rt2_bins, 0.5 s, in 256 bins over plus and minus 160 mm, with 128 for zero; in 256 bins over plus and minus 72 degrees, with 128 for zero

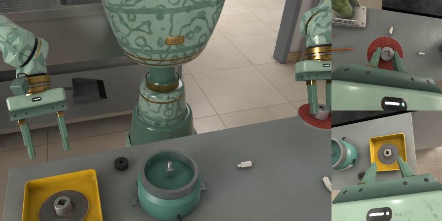R 468 -372 138, 57 6 -82, 11 -99 0, 58. L 489 284 131, 58 -10 -81, -16 -99 1, 33. Camera 1011 -269 620, -77 21 -61, 27 96 1

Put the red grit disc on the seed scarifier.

0 128 128 128 128 128 128 121 129 36 148 128 128 121 254
